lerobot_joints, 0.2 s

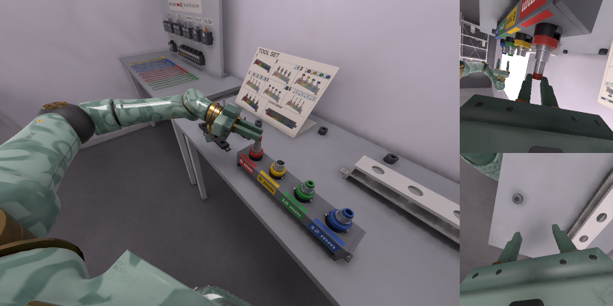R joints 114 94 -78 132 -128 141 -110, 312 -400 1053, 0 -1 -100, 99 11 0, 62. L joints 88 53 -86 98 -38 51 -95, 522 94 1027, 3 -97 -25, 100 4 0, 18. Torso joints 273. Base. Head 23 46. Camera 167 31 1309, 64 27 -72, 39 -92 0
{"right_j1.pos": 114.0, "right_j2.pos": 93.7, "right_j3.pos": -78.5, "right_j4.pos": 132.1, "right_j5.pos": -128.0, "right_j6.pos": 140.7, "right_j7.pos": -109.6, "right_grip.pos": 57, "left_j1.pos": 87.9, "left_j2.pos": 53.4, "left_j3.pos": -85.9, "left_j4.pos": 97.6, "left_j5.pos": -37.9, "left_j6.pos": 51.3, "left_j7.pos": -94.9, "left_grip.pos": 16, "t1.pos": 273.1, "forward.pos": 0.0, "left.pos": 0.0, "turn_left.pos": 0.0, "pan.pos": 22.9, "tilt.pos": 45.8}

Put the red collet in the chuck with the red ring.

{"right_j1.pos": 113.9, "right_j2.pos": 93.7, "right_j3.pos": -78.6, "right_j4.pos": 132.1, "right_j5.pos": -127.9, "right_j6.pos": 140.5, "right_j7.pos": -109.5, "right_grip.pos": 57, "left_j1.pos": 88.6, "left_j2.pos": 53.2, "left_j3.pos": -88.0, "left_j4.pos": 97.3, "left_j5.pos": -35.8, "left_j6.pos": 50.7, "left_j7.pos": -96.9, "left_grip.pos": 0, "t1.pos": 273.9, "forward.pos": -0.1, "left.pos": 0.1, "turn_left.pos": 0.0, "pan.pos": 22.8, "tilt.pos": 45.8}
